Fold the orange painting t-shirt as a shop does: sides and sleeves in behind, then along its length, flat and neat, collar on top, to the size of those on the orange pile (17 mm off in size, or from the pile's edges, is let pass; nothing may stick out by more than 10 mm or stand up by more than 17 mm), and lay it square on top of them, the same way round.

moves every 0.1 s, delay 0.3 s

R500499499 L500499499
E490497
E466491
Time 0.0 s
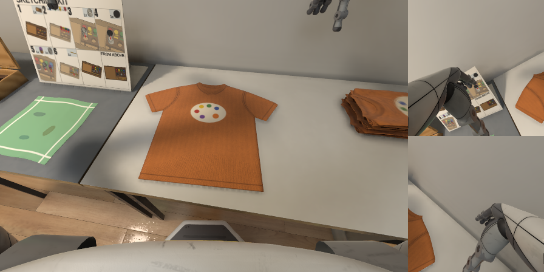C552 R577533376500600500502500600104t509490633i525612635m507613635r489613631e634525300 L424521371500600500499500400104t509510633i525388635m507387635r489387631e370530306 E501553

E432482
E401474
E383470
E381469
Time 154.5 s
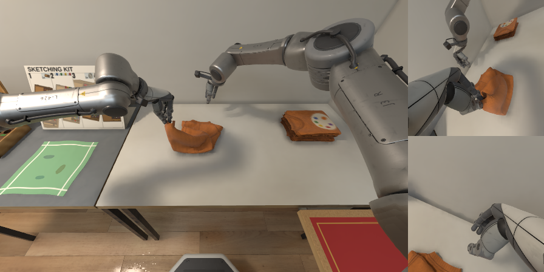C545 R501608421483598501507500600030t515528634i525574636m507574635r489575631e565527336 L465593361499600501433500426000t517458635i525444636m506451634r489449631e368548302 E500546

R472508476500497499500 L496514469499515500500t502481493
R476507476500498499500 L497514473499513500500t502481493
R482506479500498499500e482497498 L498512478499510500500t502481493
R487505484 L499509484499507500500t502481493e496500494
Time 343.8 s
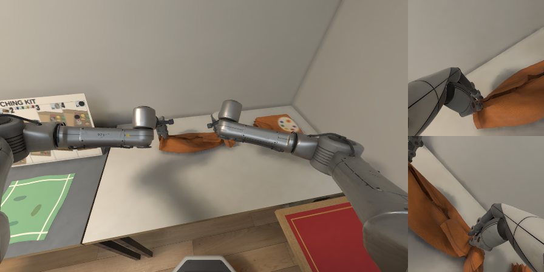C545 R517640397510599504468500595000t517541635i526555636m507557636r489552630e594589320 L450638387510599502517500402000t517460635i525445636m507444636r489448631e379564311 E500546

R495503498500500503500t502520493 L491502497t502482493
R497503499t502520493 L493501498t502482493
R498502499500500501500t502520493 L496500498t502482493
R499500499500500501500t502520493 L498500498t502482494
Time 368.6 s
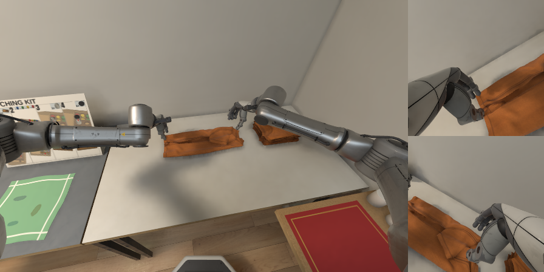C545 R537624398474596497469495595054t513516634i525586635m507586635r489587631e618581309 L452635386514599502517500401028t515473634i525430635m506428635r488430631e377564310 E500546

L503517499t500497500i500505500m500504500r500505500
L502516500t501496500i500505500m500504500r500504500
L501515500i500503500m500504500e506509502
L500514499t501496500m500504500
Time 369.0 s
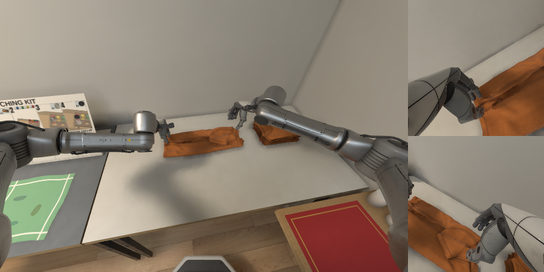C545 R537624398474596497469495595054t513516634i525586635m507586635r489587631e618581309 L454643387514599502517499401019t515470634i525436635m506433635r488436631e380570311 E500546

L501511499t501496500m500503500
L500508499
L500506499t501496500
L500504499
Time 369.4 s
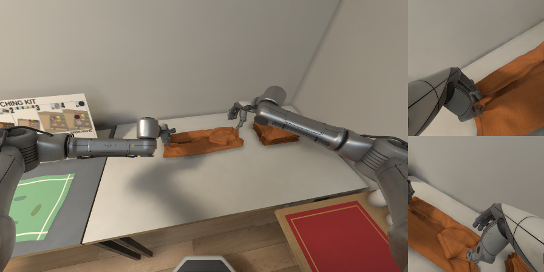C545 R537624398474596497469495595054t513516634i525586635m507586635r489587631e618581309 L454650387514599502517500401010t516465634i525439635m506438635r488438631e381574311 E500546

L500502499t500497501
Lt500498500i500502499m500501500r500503500
Lt500492497i499506498m500503499r500506500
Lt501487495i499510497m500505498r500507500
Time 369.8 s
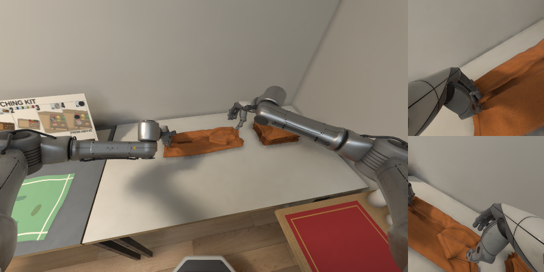C545 R537624398474596497469495595054t513516634i525586635m507586635r489587631e618581309 L454652387514599502517500401006t517462634i525439635m506439635r488438631e382575311 E500546

Lt501489496m500504499
Lt500492497
Lt500493498m500501500
Lt500495499i499504499r500501500
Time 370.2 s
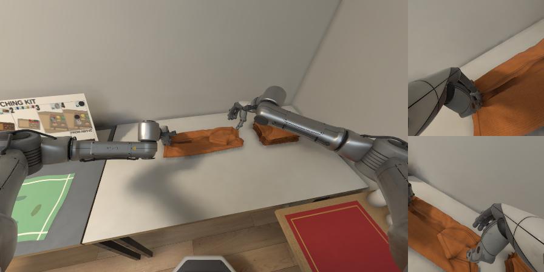C545 R537624398474596497469495595054t513516634i525586635m507586635r489587631e618581309 L454652387514599502517500401000t518454632i525445634m506443633r488445632e382575311 E500546

L500501499t499498499i499503499
L501502499t499500500i499503499m500500501r500501500
L501502499t499501501i499502500m500499501r500501500
L500502499t499501501i500501500
L500502499t499501501
